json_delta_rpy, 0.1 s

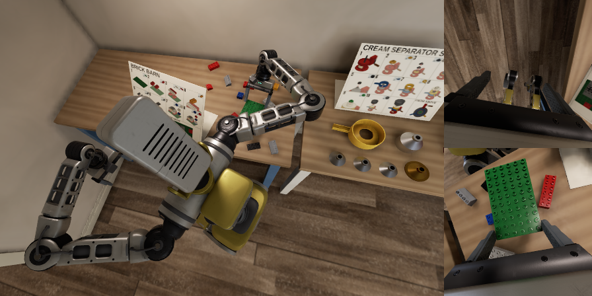R 64 -481 95, -3 47 -88, 100 7 0, 94. L 385 121 169, 0 0 -100, 0 -100 0, 110. Base. Camera -161 66 907, 28 -29 -92, -85 -51 -10

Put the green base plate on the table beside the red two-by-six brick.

{"right": {"position": {"x": -0.3, "y": 0.1, "z": -11.0}, "rotation": {"roll": 0.0, "pitch": -0.2, "yaw": 0.2}, "grip": 0.77}}
